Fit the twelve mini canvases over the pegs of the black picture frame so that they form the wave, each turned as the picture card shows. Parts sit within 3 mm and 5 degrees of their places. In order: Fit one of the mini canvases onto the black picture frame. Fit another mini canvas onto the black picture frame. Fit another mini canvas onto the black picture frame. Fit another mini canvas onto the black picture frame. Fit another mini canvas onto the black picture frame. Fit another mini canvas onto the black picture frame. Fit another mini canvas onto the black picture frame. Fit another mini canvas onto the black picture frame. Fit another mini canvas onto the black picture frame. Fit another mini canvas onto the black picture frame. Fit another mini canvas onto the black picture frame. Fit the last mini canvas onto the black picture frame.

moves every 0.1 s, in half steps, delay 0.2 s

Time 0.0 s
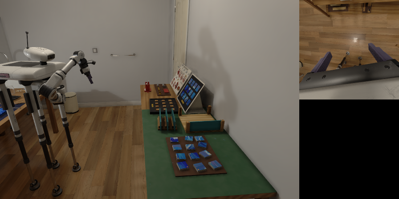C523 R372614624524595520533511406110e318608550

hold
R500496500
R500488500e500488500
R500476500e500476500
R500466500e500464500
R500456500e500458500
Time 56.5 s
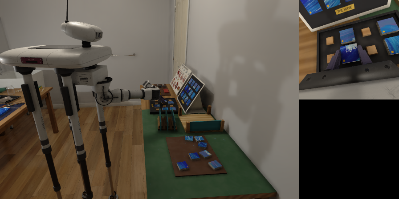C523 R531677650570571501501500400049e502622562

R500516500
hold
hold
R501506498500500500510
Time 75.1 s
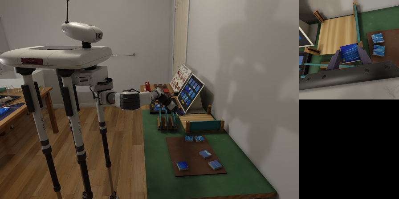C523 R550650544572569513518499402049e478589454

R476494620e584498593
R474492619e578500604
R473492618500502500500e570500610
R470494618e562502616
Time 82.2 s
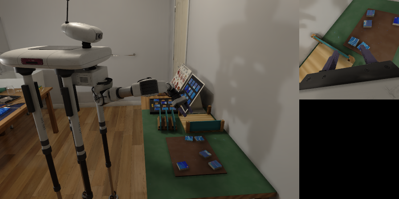C523 R564648520551566446427500431065e494582476

R529520384500516500500
R528528385500516500500
R525538388500516500500
R524546393500516500500
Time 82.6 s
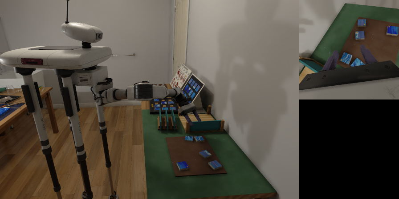C523 R570653494544567440419500441065e488585466

R522556401501516498500e491530480
R519564412501514498500
R515560432500512500500
R509544458500508500500
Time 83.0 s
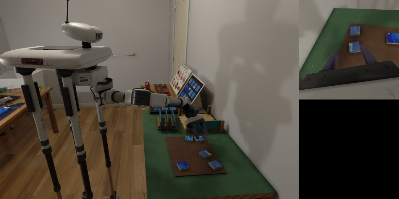C523 R575664472537567435413500451065e485592461

R503526481
hold
hold
R500500500
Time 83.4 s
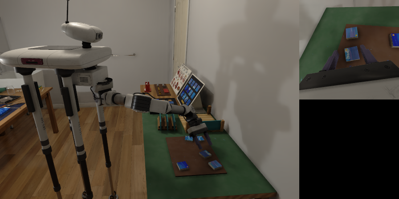C523 R576671466534567434411500454065e486596460

hold
R502514494
R506540487
R506554487
R502548494
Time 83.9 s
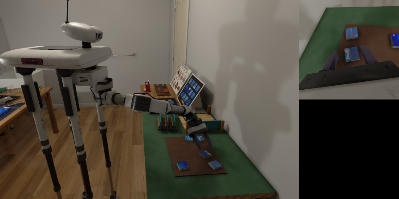C523 R576673465534567434411500454065e486599460

R501532498500500500460
R500516500500500500460
R500504500500500500460
R500500500500500500460
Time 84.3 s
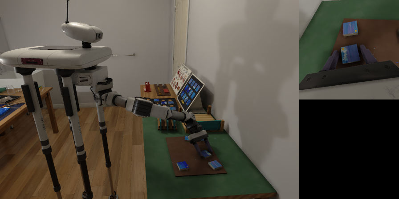C523 R576682464534567434411500454065e487603461

R500500500500500500490
R500500500500500500490
R500500500500500500490
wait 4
R500474500500498500500
R501444506500492500500
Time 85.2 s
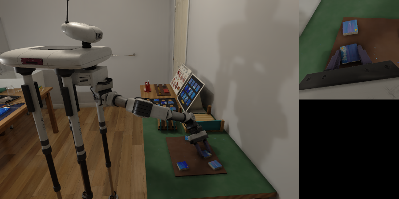C523 R576682464534567434411500454049e487603461

R502420523500476500500
R504412542500458500500
R507414558500448500500e457428480
R505422569500446500500
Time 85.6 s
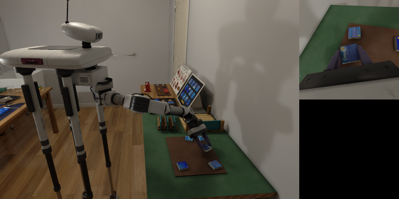C523 R577669467542567439418500443049e484597458

R499440585500444500500
R496458598500444500500e472484484
R495470610500444500500e482506485
R492478616500444500500e489510488
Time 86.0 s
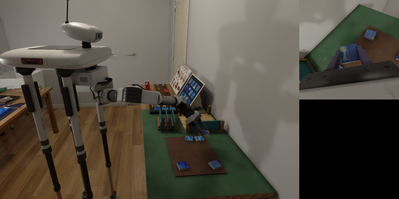C523 R577654484563567461447500415049e475583455

R490486619500442500500e497500497
R489492623500442500500e505492507
R485496628500444500500e512498510
R482498631502444501500e518498515
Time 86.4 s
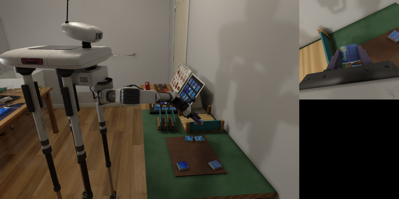C523 R575650509574567490487499401049e473584453

R481498632502444501500e526494525
R478496633500444500500e529498524
R477498634500446500500e536520522
R475498633502448501500e541518532
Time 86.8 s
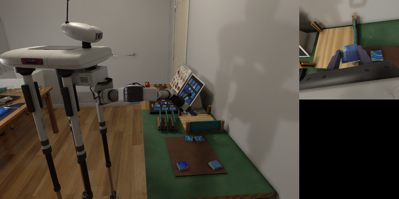C523 R572649537571567521528499404049e477582456

R472498630502448501500e542500543
R470496631500450500500e543486554
R468496629500452500500e547486562
R469498628500452500500e547494565
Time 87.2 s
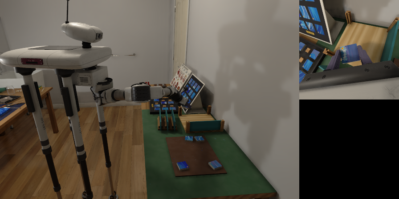C523 R566649566558567546563500422049e486584464

R468500627500454500500
R465504627500456500500
R465514624500456500500
R467526621501456498500
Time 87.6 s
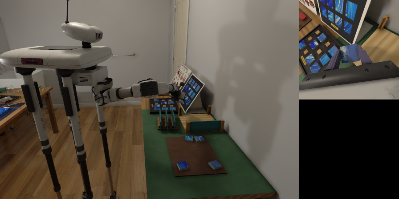C523 R559649594538567563586500448049e496583478

R468544614501458498500
R469558607500460500500
R473572592500462500500
R477578575501466498500
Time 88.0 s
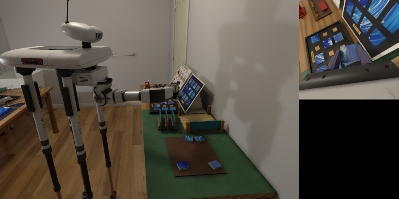C523 R551658622514567573598500482049e509603498

R483562548501476498500
R491540526500486500500
R497518510500492500500
hold
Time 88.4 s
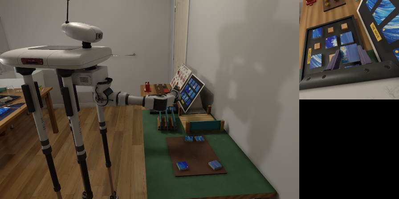C523 R547671634499567574600500501049e511619510

hold
hold
R496518505500502500500
R495534509500504500500
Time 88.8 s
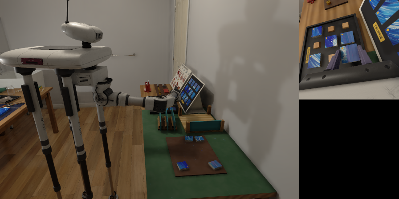C523 R547672634498567574600500502049e511620510

R496532507
R499524502
R500518500
R500516500
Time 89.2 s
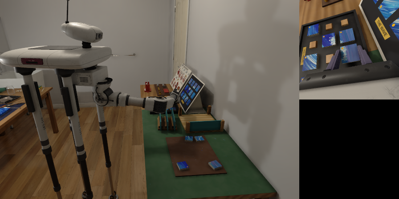C523 R546678636500567574600500501049e510622511

R500510500
hold
hold
R500506500500500500510
R500506500500500500508
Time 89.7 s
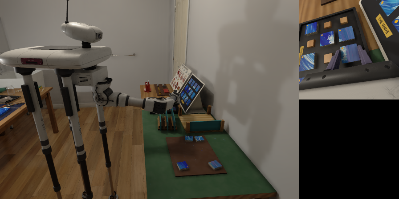C523 R546679636500567574600500500049e510624512

hold
hold
hold
hold
R498488499
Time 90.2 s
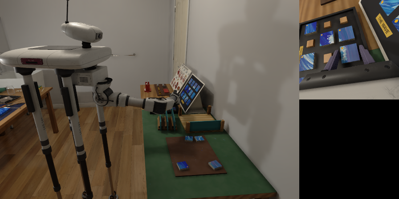C523 R546680636500567574600500500057e510624511

R498464499
R507428495500510500500
R516400484500526500500
R526396459500538500508
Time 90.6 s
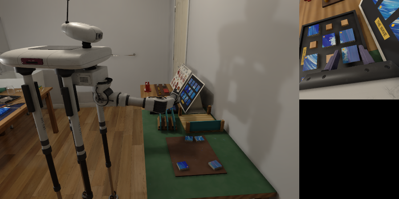C523 R547672635502567574600500497057e511618510

R534416424500544500500
R539444397500544500500
R540466383499544502500
R538482379499544502500
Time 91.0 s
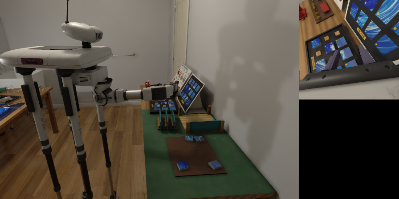C523 R553655624522567571596499471057e509599502

R538490376500542500500
R538494373500542500500
R536494372499540502500e461518418
R532492373499538502500e458530416
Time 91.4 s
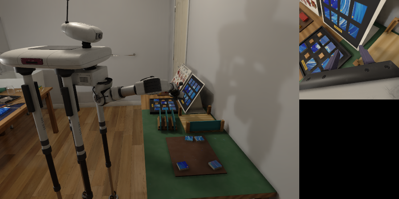C523 R562651593545567559579499439065e498582483

R531494372500538500500e454512428
R529494371500536500500
R526494371500534500500
R524494371499532502500e448492449
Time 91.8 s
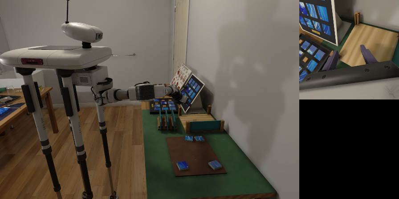C523 R568649569558567546562500422065e491585470

R522494370499532502500e447488454
R519498370500530500500e446494455
R518508372500528500500e449500461
R517524373499526502500
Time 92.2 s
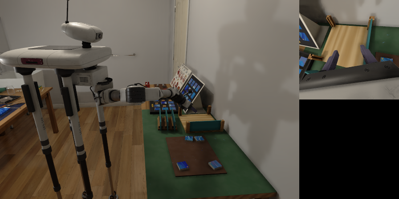C523 R573648537568568529539500408065e476584455

R516544381499526502500
R512566398499526502500
R507586420500524500500e491566477
R503582446500520500500
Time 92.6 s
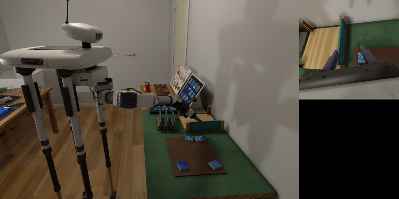C523 R576657512571569515521500402065e469590448

R501562470500514500500
R500536487
hold
R500502500
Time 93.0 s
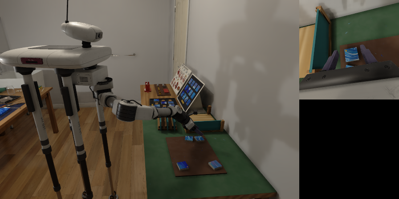C523 R577671504572569508510500401065e468601445

hold
hold
R507526504
R513550506e516532508
R511554506
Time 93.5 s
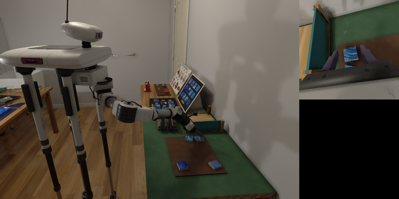C523 R577671504573568507510500401065e469604446

R504540501499500502460
R500520500500500500460
R497510500500500500460
hold
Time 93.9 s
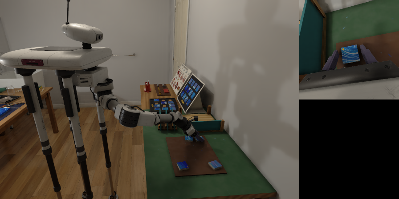C523 R579681505572569507510500401065e471610447

R500502500500500500460
R500500500500500500460
R500500500500500500490
R500500500500500500490
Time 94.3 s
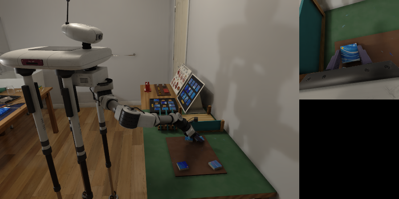C523 R578682505572569507510500401049e471610447

R500500500500500500490
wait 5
R500476500
R500448503500496500500
R498418512500484500500e490416502
R497398526500470500500
R490394546500462500500
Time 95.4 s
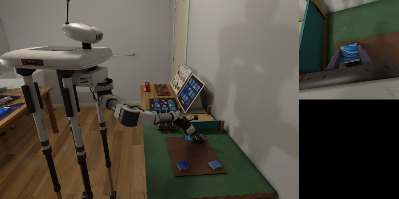C523 R578675506572569509513500401049e470601447

R483404567501458498500e489420514
R476432592501456498500e498470506
R467460608501456498500e512514502
R464480618501458498500
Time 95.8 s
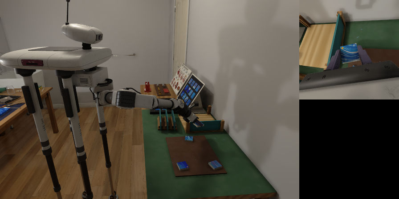C523 R576655514568568526536500407049e468585449

R461492619501462498500
R460500620500462500500
R458502619500464500500
R458504619502464501500
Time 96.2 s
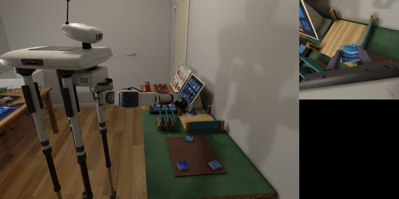C523 R568649542556567548565499424049e475588453

R457504618502466501500
R455504616500468500500
R454504615501468498500
R452504614500470500500
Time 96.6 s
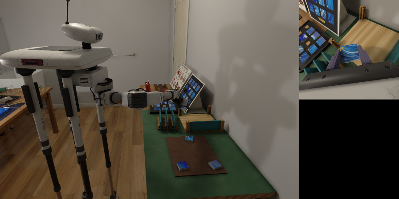C523 R559650568541567561583500444049e486592461

R452504614500470500500
R452504614500472500500
R452506611500474500500
R451510610499474502500
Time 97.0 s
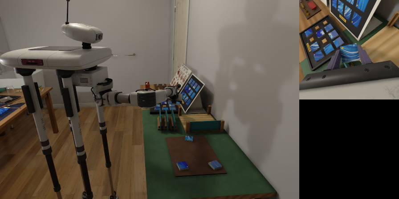C523 R550651590528567568592500462049e494595471

R451518610499474502500
R452532605500474500500
R454548597498476499500
R459564580498478499500
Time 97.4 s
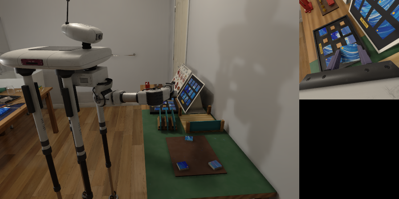C523 R538654617512568572599500483049e506601492

R467572561500482500500
R479560537500486500500
R490540518500492500500
R496520505
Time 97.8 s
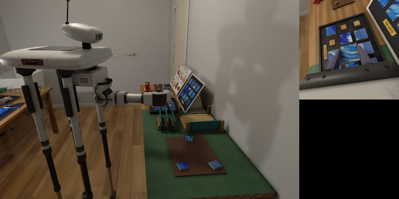C523 R530668633501569573600500499049e510612505

hold
hold
hold
R501514506500498500500
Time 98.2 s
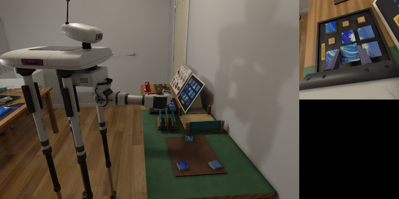C523 R529672634499569573600500501049e510613506

R501526508
R502528507
R502522501
R500518500
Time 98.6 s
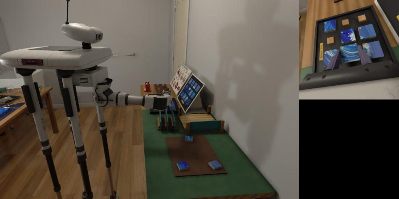C523 R529676635498569573600500502049e511616507

R500516500
R500510500
hold
hold
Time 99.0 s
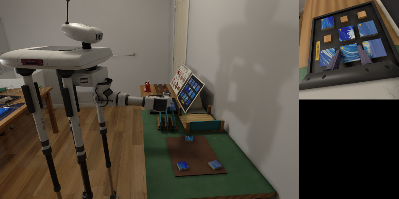C523 R529679635499569573600500502049e510618507

R500504500500500500510
R500504500500500500508
hold
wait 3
R498486499
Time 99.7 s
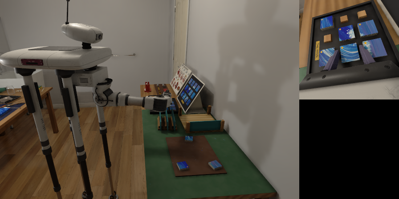C523 R529680635499569573600500502057e510618507

R498462499
R505432488
R512406466500504500500
R520402441503506500508
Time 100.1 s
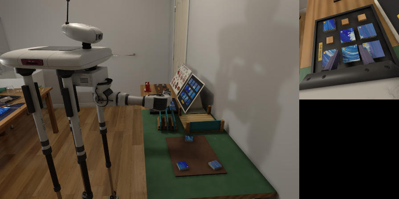C523 R529672634499569573600500502057e510614506

R524414421504504501500
R530436405504504501500
R533458392503506500500
R533476385503506500500
